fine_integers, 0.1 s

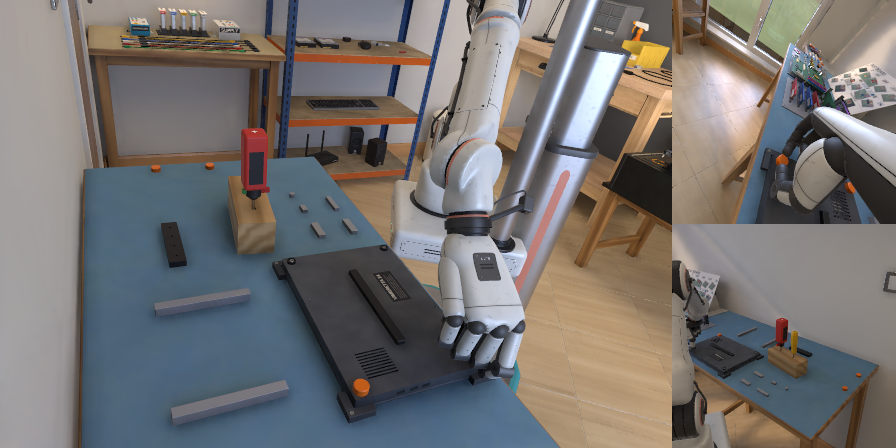R 79 620 825, -1 0 -100, -31 95 1, 6, tips 25 47 154, 26 85 156, 9 63 92, -14 60 81, -31 59 74. Base. Camera 294 1148 1345, 3 -85 -52, -99 -11 13
7926,62018,82529,4876,-30990,-76,582,2476,4729,15402,2560,8542,15632,932,6342,9151,-1412,6006,8149,-3068,5856,7373,0,0,0

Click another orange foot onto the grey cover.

7927,62006,82496,4875,-30991,-71,260,2476,4830,15402,2560,8342,15532,932,6357,9203,-1427,6034,8111,-2963,5771,7454,-5,17,0
